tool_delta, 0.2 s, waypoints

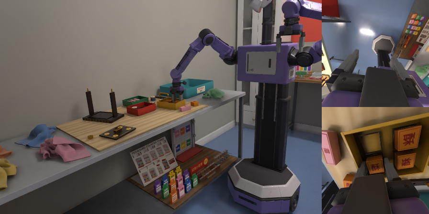R 91 462 1693, 0 100 0, -79 0 61, 51. L 649 100 1214, 0 100 0, -70 0 72, 94. Base. Camera 510, -2 28 96, 100 8 0

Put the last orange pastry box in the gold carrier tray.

R498501500501500501500 L499500500 B500500500
